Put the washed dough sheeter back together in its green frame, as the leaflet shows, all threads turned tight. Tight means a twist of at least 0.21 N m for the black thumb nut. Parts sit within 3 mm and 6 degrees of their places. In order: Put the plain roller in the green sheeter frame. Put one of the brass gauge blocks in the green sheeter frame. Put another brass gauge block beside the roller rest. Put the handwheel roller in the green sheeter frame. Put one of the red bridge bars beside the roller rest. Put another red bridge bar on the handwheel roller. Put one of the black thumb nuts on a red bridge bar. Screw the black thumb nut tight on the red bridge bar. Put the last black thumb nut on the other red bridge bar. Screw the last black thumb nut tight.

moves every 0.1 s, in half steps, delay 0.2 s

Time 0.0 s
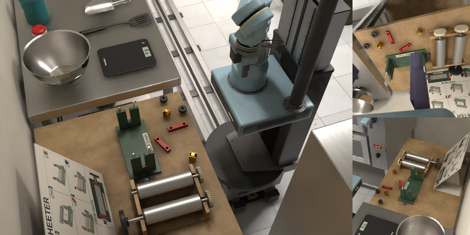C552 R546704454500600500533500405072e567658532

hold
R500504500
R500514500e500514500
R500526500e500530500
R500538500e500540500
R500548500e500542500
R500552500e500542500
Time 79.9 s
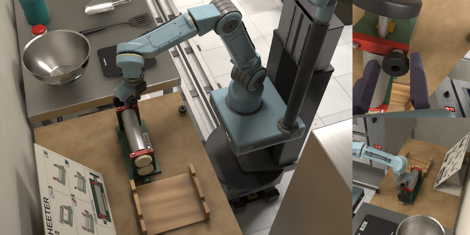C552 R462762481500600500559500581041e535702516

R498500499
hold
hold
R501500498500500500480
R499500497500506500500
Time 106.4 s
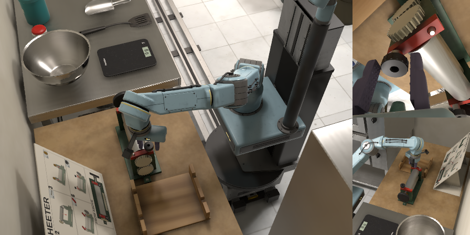C552 R471761430499600500400499499041e542734465

R513498487500384500500e497478521
R515498490500382500500e500476523
R517500494500384500500e503474523
R518500497500384500500e504474525
R518500501500384500500e504474528
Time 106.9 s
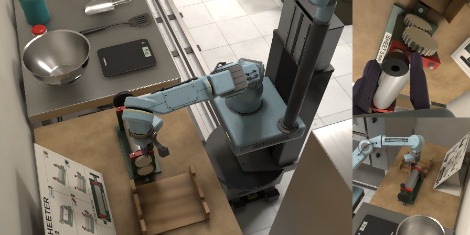C552 R474761426500600500458500409041e540727471

R518500506500384500500e504472528
R515500509499384502500e503472530
R512500512499386502500e500474531
R510498515500388500500
R507498516500390500500
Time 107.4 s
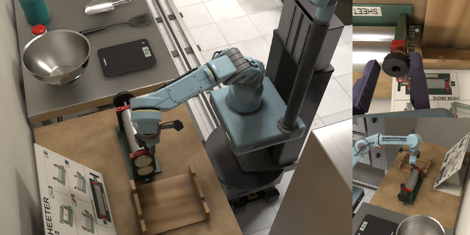C552 R479762427500600500564500423041e541720479

R502500515499392502500
R500500516499394502500
R497498517500394500500
R494500515500394500500e489492519
R490500513500396500500
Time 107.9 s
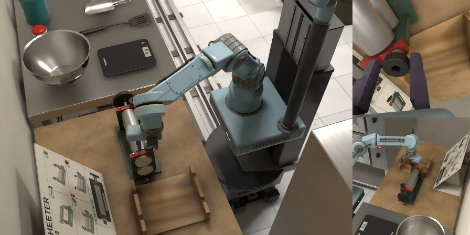C552 R480762431500600500599500517041e539714488

R489500510500398500500
R484500507500400500500
R485500502499400502500
R487500499499418502500
R494500499500460500500
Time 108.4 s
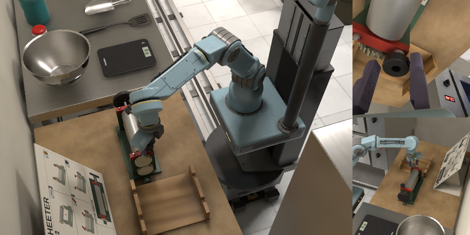C552 R477762434500600500539500592041e534713493

hold
hold
R502500501500500500500
hold
R500500500
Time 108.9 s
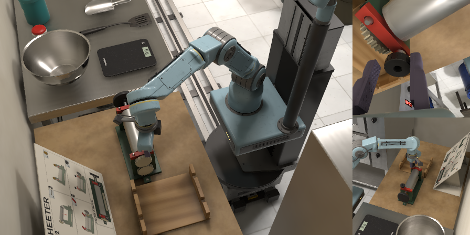C552 R476762434500600500503500600041e531713494

R498500499500500500479
R499500497
R502500497500520500500
R507500497500560500500
R511500497500590500500e523498486
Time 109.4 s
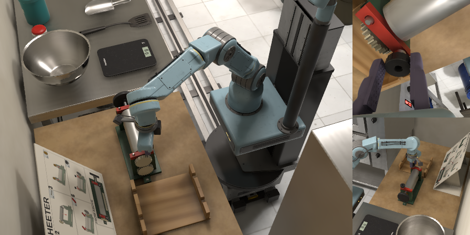C552 R476762434500600500504500600029e531713494

R510500494500600500500
R510500492500604500500
R508500491500604500500
R506500490500606500500
R503500488500606500500
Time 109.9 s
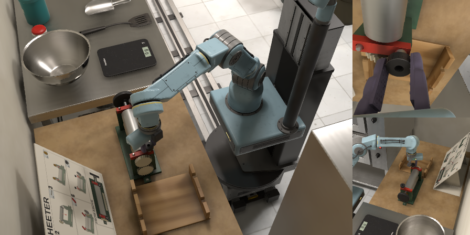C552 R478762432500600500579500561028e536713490

R501500487500606500500e516514473
R498500487500606500500e516516470
R496500488500610500500e511518469
R493500489500612500500
R490500489500612500500
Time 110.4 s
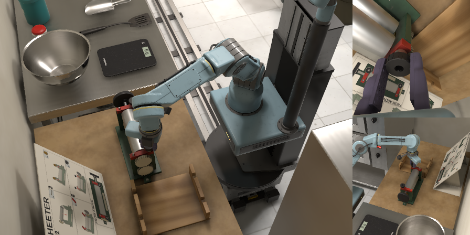C552 R479762429500600500593500464028e540716484

R488500493500612500500
R487500495500614500500
R485500498500618500500e502528469
R484500500500618500500e502530469
R484500504500618500500e502528473
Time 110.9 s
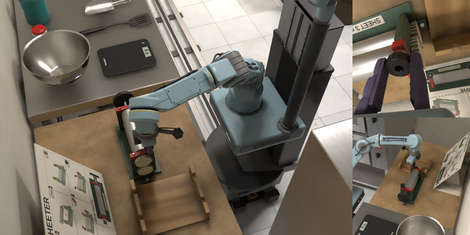C552 R476762427500600500512500401028e541722476

R486500508500616500500
R487500511500618500500
R490502513500616500500
R492502514500616500500e508526475
R495502516500616500500e510530471
